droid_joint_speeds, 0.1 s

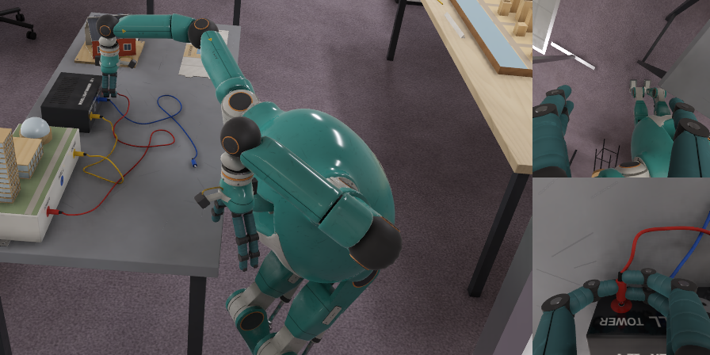R joints 100 124 -92 71 -67 84 84, 307 -724 915, -1 0 -100, 44 90 -1, 4, tips 0 -11 128, 12 8 130, -12 11 130. L joints 156 93 -86 113 -52 111 -32, 370 277 1121, 0 0 -100, 0 -100 0, 126, tips 0 75 145, 12 -74 147, -12 -74 147. Torso joints 374. Base. Camera 837 1115 1951, -44 -69 -58, -88 47 10

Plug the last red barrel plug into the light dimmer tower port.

[-0.01, -0.10, 0.01, -0.15, 0.01, 0.02, -0.04, 1.00, 0.000, 0.000, 0.000, 0.000, 0.000, 0.000, 0.000, 0.000, 0.000, 0.00, -0.01, 0.00, -0.01, 0.00, 0.00, 0.00, 0.00, 0.000, 0.000, 0.000, 0.000, 0.000, 0.000, 0.000, 0.000, 0.000, 0.000, 0.000, 0.000, 0.00]
